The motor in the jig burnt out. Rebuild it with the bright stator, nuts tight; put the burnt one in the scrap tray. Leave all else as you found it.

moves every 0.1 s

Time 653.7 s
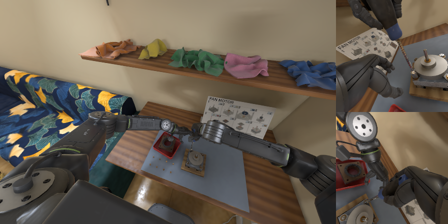C545 R533629331500600501490499599022t511519604i519554606m506553606r492536547l482535543e601581268 L527659342528594482407522471049t513492604i520430606m505430605r492466555l482467550e433589317

R500498499501502500500
hold
hold
hold
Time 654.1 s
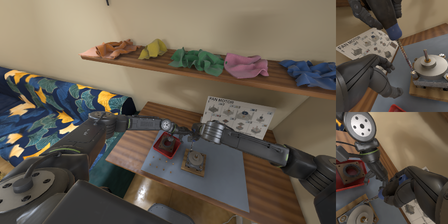C545 R533629331500600502491498600022t510519604i519554606m506553606r492536547l482535543e600581268 L527659342528594482407522471049t513492604i520430606m505430605r492466555l482467550e433589317

R500499498500510500500e495498506
R501499498500518500500e491493512
R501498499500518500500
R500498499t508523493i499489496m498487494
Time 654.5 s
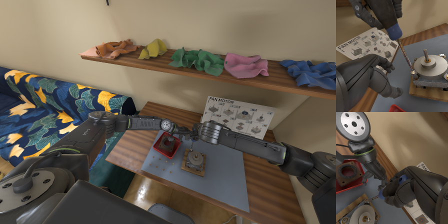C545 R533629331500600501505499600021t508520604i519553605m507554606r492536547l482535543e599580270 L527658342528594482407522470049t513492604i520430606m505430605r492466555l482467550e433589317

hold
hold
hold
R500498499500493499500t510523493m500488495e503489502
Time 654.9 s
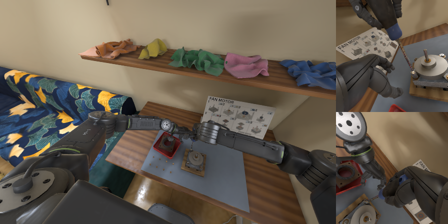C545 R533629331500600501509499600021t508520604i520553605m505553606r492536547l482535543e598579270 L527658342528594482407522471049t513492604i520430606m505430605r492466555l482467550e432589317

R500498499500487499500e507481501
R500497499500484500500
R500495499500486500500
R500494499500491500500
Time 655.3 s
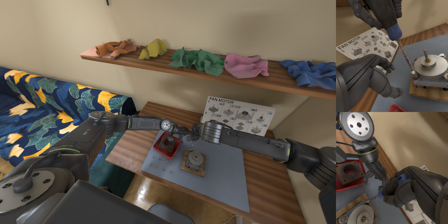C545 R533629331501600501494499600022t512519604i520554605m506553606r492536547l482535543e601575270 L527658342528594482407522471049t513492604i520430606m505430605r492466555l482467550e433589317

R499492499
R499487499
R499482498
R500486497
